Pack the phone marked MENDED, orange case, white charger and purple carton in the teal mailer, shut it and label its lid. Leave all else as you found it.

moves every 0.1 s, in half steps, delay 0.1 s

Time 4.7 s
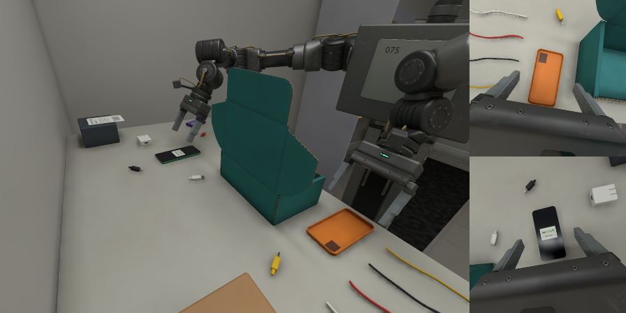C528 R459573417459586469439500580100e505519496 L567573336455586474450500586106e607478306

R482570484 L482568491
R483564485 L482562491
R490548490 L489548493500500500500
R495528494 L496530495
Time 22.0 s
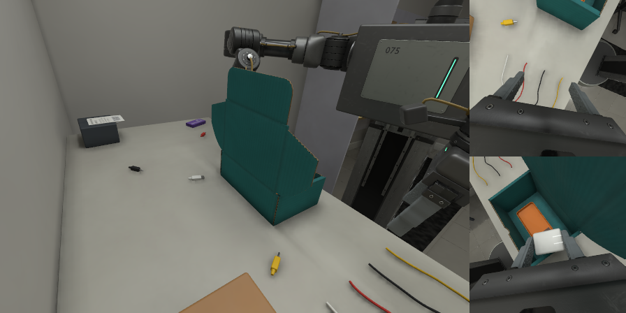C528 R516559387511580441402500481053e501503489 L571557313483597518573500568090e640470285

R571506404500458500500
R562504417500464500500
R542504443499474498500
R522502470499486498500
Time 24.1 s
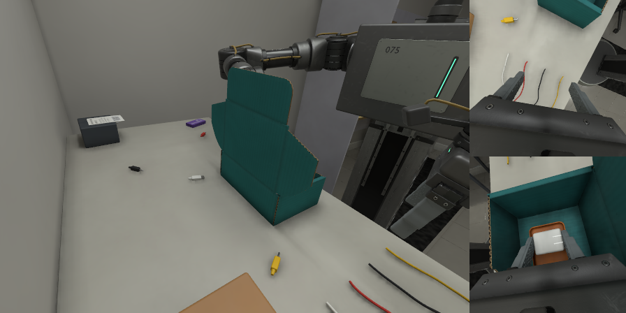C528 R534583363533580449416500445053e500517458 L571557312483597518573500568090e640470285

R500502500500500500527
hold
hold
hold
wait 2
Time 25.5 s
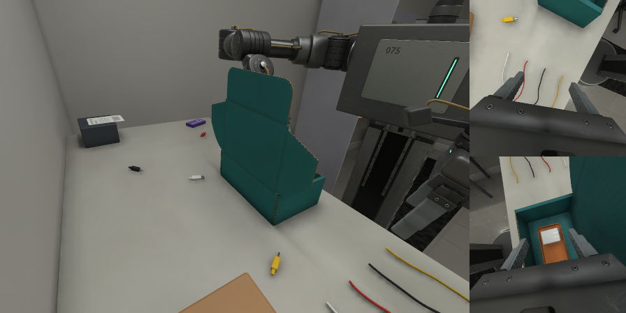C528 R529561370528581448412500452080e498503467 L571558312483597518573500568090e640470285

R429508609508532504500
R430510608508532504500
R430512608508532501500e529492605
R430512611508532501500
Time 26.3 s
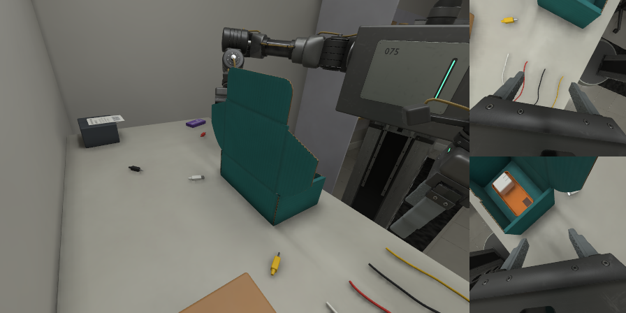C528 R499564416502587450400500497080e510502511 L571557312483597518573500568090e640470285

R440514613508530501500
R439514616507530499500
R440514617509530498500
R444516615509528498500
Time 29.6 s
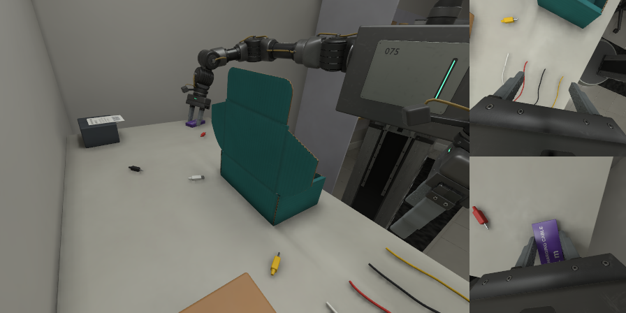C528 R457589492481595474418500557043e525506532 L571557312483597518573500568090e640470285

R502470496500500500490
R505440491500502500490
R516424472500508500500
R530422448500514500500
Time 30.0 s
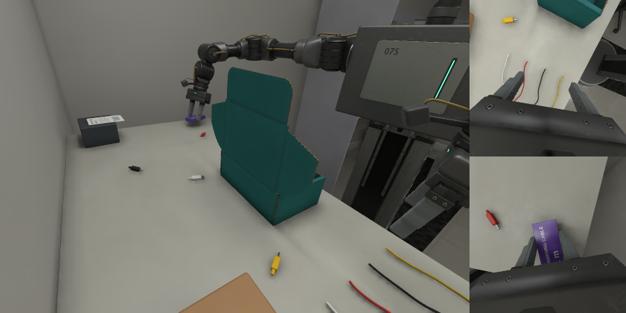C528 R458581490481595474419500558043e526505533 L571557312483597518573500568090e640470285

R544432421501520502500
R552444402500526503500
R557450395498528501500
R556454398500526500500
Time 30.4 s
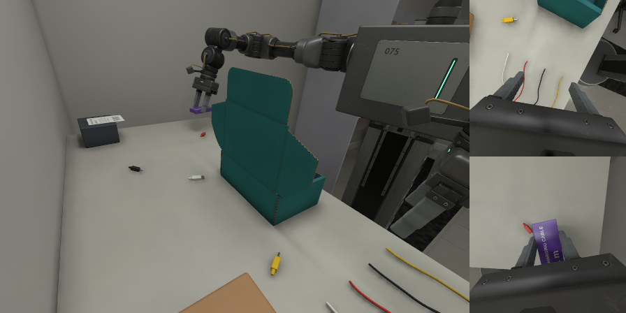C528 R467566473475594477429498571043e526503533 L571557312483597518573500568090e640470285

R548466413500520500500e462482456 Le500500500
R536476430500514500500e469470461
R530480442500512500500e473462460
R534482440500512500500e471456454
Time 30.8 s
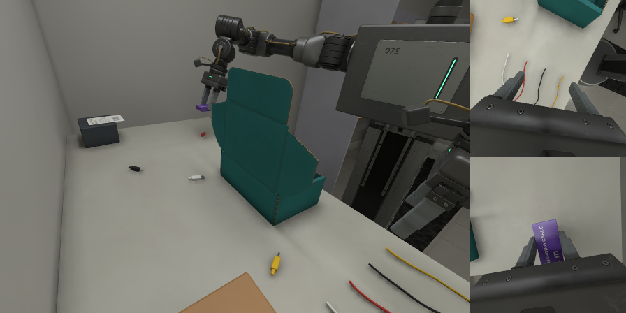C528 R476559456471594481440498580043e519500525 L571557312483597518573500568090e640470285

R544480418500514500500e463440435
R557480395500514500500e456418407
R562488386500510500500e461400385
R564496384500508497500e468404371
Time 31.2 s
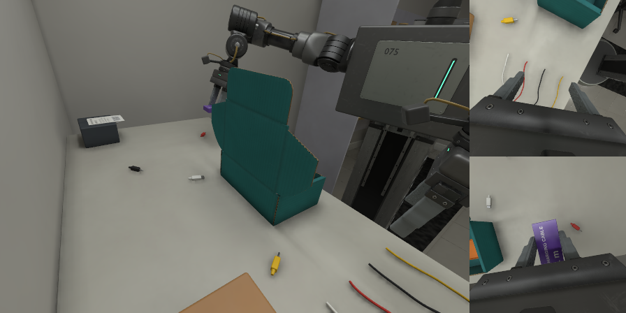C528 R486555438469594484448497585043e511487511 L571557312483597518573500568090e640470285

R562504386e475428364
R562512386e479456360
R562520386499498498500e485474360
R562524383497494497500e494484359
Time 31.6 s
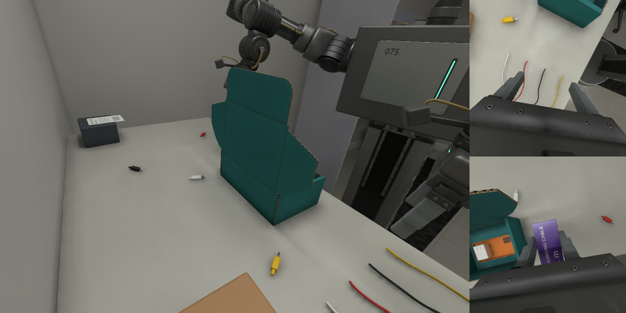C528 R499556413469594485450497587043e506472482 L571557312483597518573500568090e640470285

R561526384497494497500
R560526387497494497500
R553522400499494498500
R544518418499496498500
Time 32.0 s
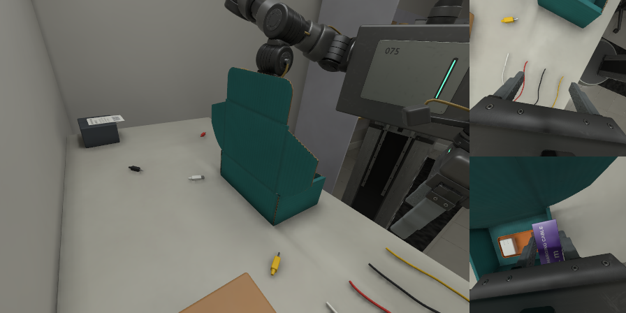C528 R512561389472594483446499584043e506470452 L571558312483597518573500568090e640470285

R530514442
R516508469499498498500
R507504489
R502502499
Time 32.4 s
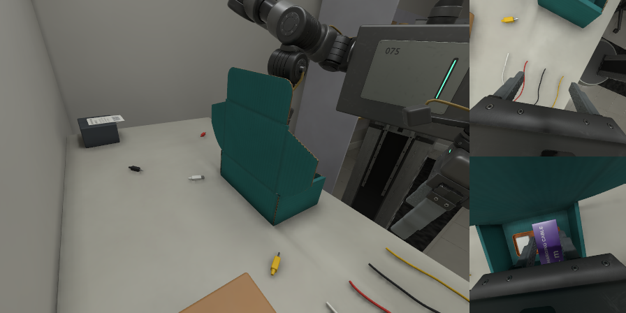C528 R518563378473595483445500583043e508472438 L571557312483597518573500568090e640470285

hold
hold
R500534500e500512490
R498568501e493540482
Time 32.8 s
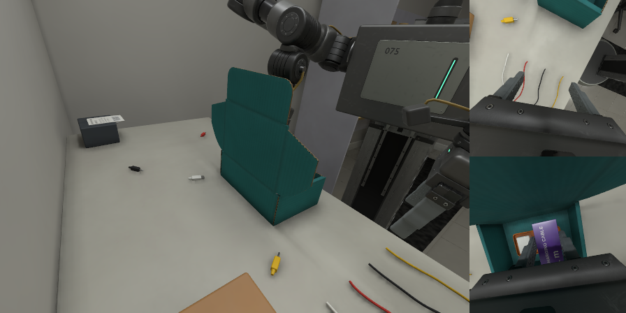C528 R518564378473595482445500583043e508472437 L571557312483597518573500568090e640470285

R498586501e489558480
R498582501498500501500
R498560501
R501538502
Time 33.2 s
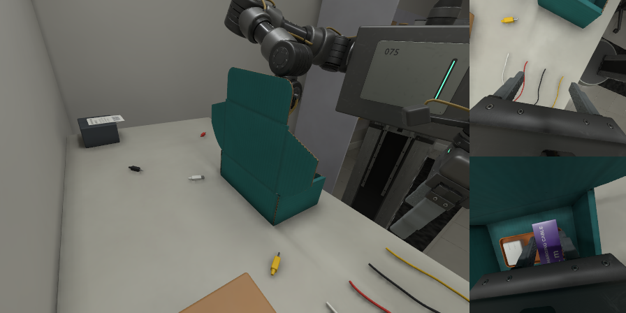C528 R517580379473595482445500583043e507482434 L571557312483597518573500568090e640470285

R501518502
R501508502
hold
hold
R500502500500500500516
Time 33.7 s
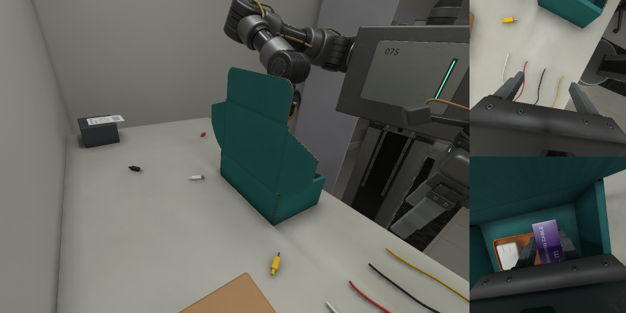C528 R517584379473594482445500583043e506486433 L571557312483597518573500568090e640470285

hold
hold
hold
R500496500
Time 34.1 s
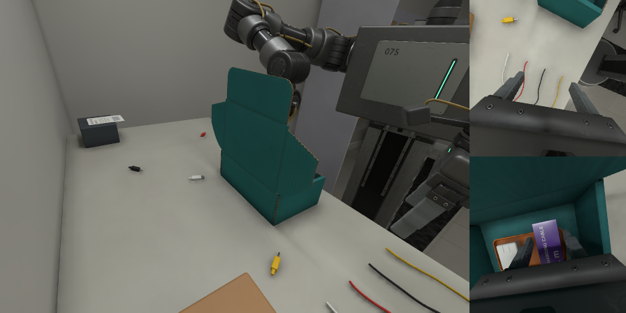C528 R517584379473594482445500583059e506486433 L571557312483597518573500568090e640470285

R500464500
R503430500
R515408509500498500500
R532410518500492500500e516424523
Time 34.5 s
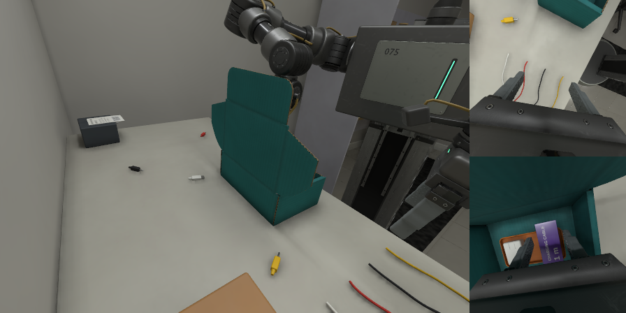C528 R517576379473594482445500583059e507481434 L571557312483597518573500568090e640470285

R557452529498478501500e511450517
R570494533498462501500e502484512
R548480508500444500500e495490532
R511440478502436499500e495472558
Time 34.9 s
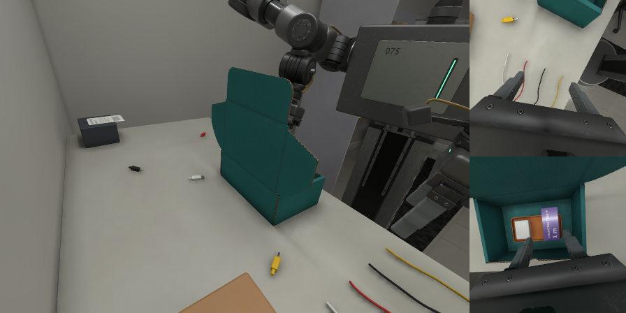C528 R528564384475594477433500574059e509471438 L571557312483597518573500568090e640470285

R492424468502438499500
R492430471502446499500
R495452478500462500500
R497474487500478500500
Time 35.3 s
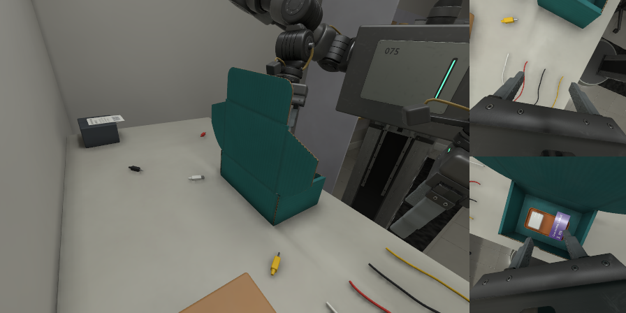C528 R529551379487594469408500538059e508466449 L571557312483597518573500568090e640470285

R498492494
R499498498500498500500
hold
hold
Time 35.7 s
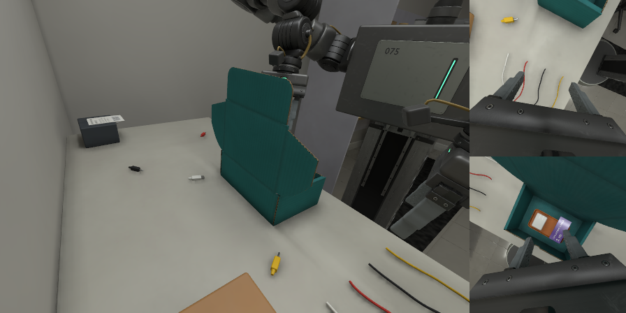C528 R528547377490594468404500529059e508464451 L571557312483597518573500568090e640470285

hold
hold
R498504501
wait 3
B497500495
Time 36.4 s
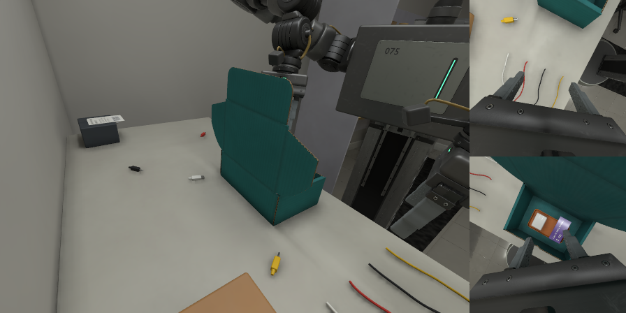C528 R528547377490594468404500529059e508465451 L571557312483597518573500568090e640470285

B489500481
R501502504 B479501463
L502498509 B472501449
B471502447
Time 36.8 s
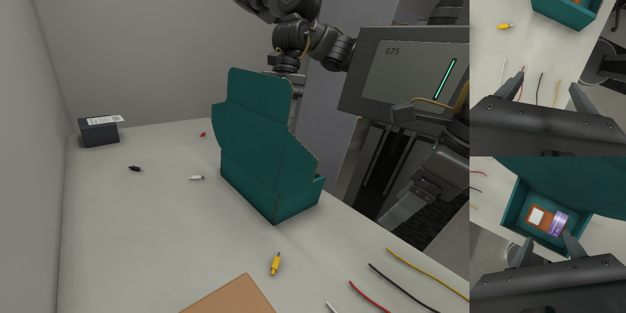C528 R529547385489595469406500534059e513465461 L569558318484597519576499565090e637470288

R502500506 B476501457
R499504496 B486501475
hold
R496506488 L498508488
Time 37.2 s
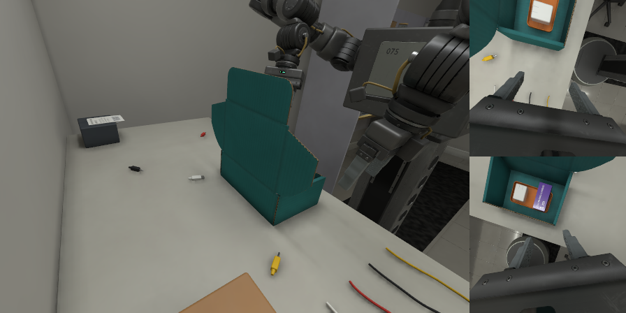C528 R534547409484594470411500546059e527465485 L564557338487597520584500554090e627470297

R498504494
hold
L502498506
hold
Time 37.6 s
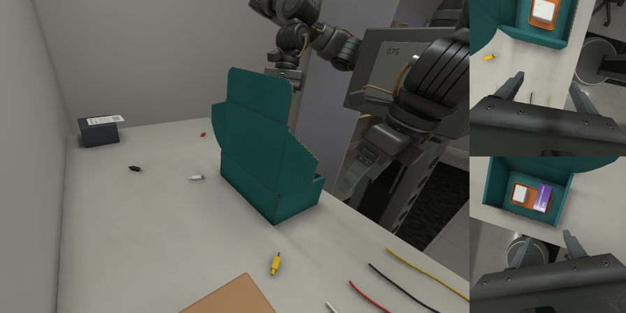C528 R533547407485594471411500545059e526465484 L564558336487597521584500554090e627470297

hold
hold
hold
hold
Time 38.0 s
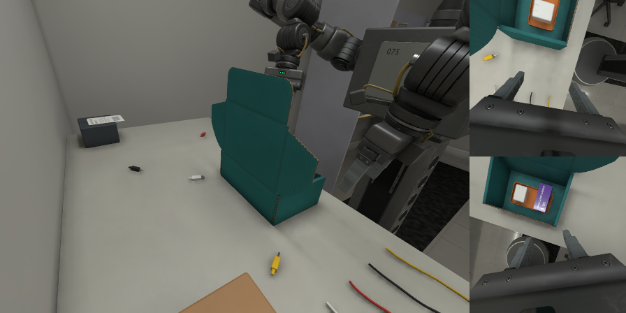C528 R533547407485594471411500545059e526465484 L564558336487597521584500554090e627470297

R473490501500488500486 L481492482503500500460
R439478501501476502500 L459482459508500501460
R409468499500464503500 L438472439513502503460
R395464500500458503500 L426466431513502503472
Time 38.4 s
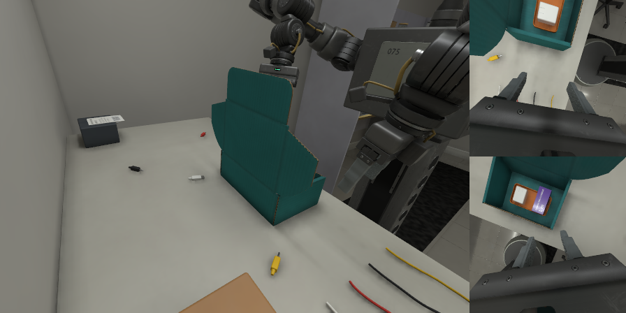C528 R527544408487594470407499538045e526465487 L560555332486596523584499554073e627471297

R388460501500456503500 L422460429
R388458501500454503500e505486491 L427458438
R389468499498450501500e505482465 L440464474489498499500
R392480497498444501500 L452476508480496498500
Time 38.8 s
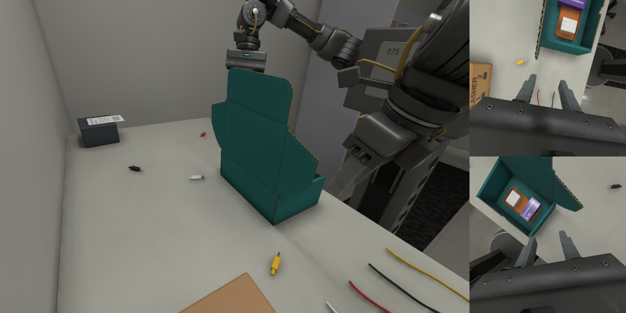C528 R505536408496594467400498507045e526465490 L545547318486595529584496553045e619470304

R411510498500440500500 L464494534
R434538494500438500500 L469508541
R459552481500446500500 L477514532
R482552471502456499500 L487510518
